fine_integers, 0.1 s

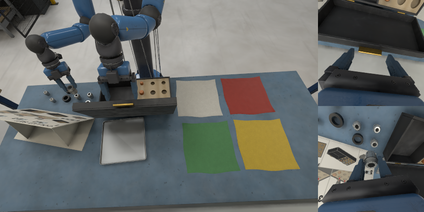R 487 -349 182, 32 12 -94, -34 94 1, 40. L 666 -28 334, 39 -1 -92, 3 100 0, 94. Base. Camera 958 106 788, -46 0 -89, 8 100 -4
48688,-34881,18205,-4849,27569,923,3985,66616,-2838,33416,458,27401,-116,9394,0,0,0

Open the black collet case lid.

48623,-34864,18332,-4848,27556,915,44,64603,-936,35073,359,27307,12,9394,-3,1,0
